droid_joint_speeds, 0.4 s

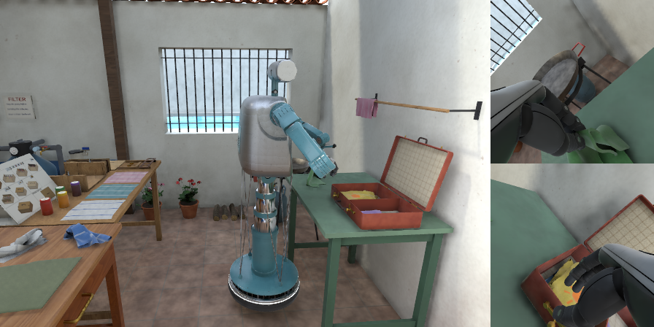R joints 37 43 -77 137 0 -83 70, 344 -102 168, 13 4 -99, 96 26 14, 32, tips 15 23 124, 21 70 125, 4 71 125. L joints 67 41 -93 99 50 -107 154, 419 304 124, -1 0 -100, 3 -100 0, 1, tips 11 -35 125, 21 -48 125, 5 -54 126. Torso joints 401. Base. Camera -271 -1627 682, 9 96 -27, 100 -9 0

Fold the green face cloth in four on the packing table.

[0.00, 0.00, 0.00, -0.01, 0.00, 0.01, 0.00, 0.66, 0.000, 0.000, 0.000, 0.000, 0.000, 0.000, 0.000, 0.000, 0.000, -0.08, 0.06, -0.10, -0.05, -0.08, 0.17, 0.01, 1.00, 0.000, 0.000, 0.000, 0.000, 0.000, 0.000, 0.000, 0.000, 0.000, 0.002, 0.000, 0.000, 0.000]
